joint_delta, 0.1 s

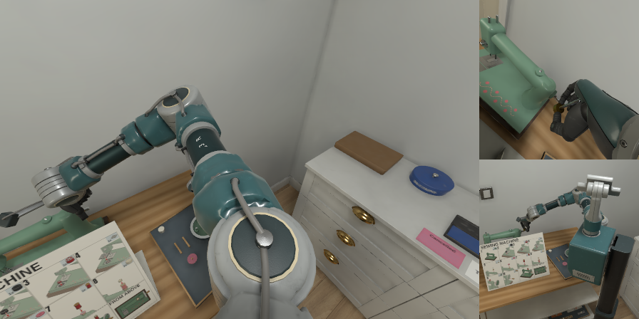R joints 93 60 -113 96 49 -60 84, 598 -339 213, -1 -1 -100, 86 -51 0, 8, tips 18 30 107, 18 62 108, 7 45 63, -10 43 56, -22 41 51. Torso joints 784. Base. Head -80 43. Camera 68 -87 751, 13 -72 -68, -99 -17 0

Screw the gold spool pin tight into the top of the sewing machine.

R508419524412543444524492t500505498i501492496m500500500r500500500l501499501 T501 B500500500
